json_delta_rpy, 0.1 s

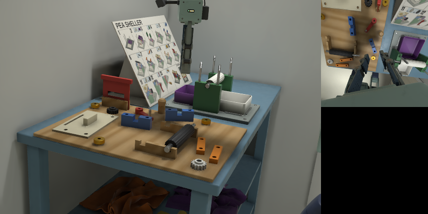R 480 -49 1039, -1 -1 -100, 41 -91 0, 40. Base. Camera 116 995 1262, 36 -88 -31, -91 -40 6

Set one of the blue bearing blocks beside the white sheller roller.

{"arm": {"position": {"x": 0.0, "y": 1.1, "z": -20.2}, "rotation": {"roll": -0.1, "pitch": -0.2, "yaw": 0.5}}}
